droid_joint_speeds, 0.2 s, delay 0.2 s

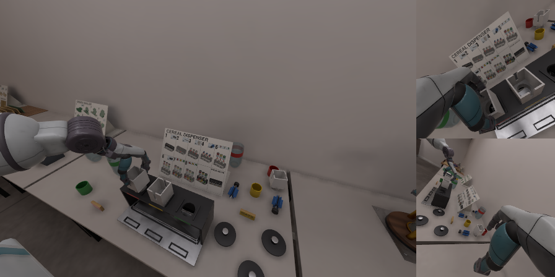R joints 126 91 -97 111 -51 57 130, 578 -421 364, 13 22 -97, 49 83 26, 60, tips 21 3 153, 21 112 154, 8 55 93. L joints 87 106 -74 136 72 -56 36, 444 466 233, -17 1 -99, -99 2 17, 62, tips 21 -15 153, 30 -97 155, 6 -98 155. Torso joints 481. Base. Camera 197 35 684, 76 33 -56, 39 -92 0

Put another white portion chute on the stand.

[0.00, 0.00, 0.00, 0.00, 0.00, 0.00, 0.00, 0.50, 0.000, 0.000, 0.000, 0.000, 0.000, 0.000, 0.000, 0.000, 0.000, -0.06, -0.08, -0.01, -0.05, -0.06, -0.06, 0.08, 0.60, 0.000, 0.000, 0.000, 0.000, 0.000, 0.000, 0.000, 0.000, 0.000, 0.000, 0.000, 0.000, 0.00]
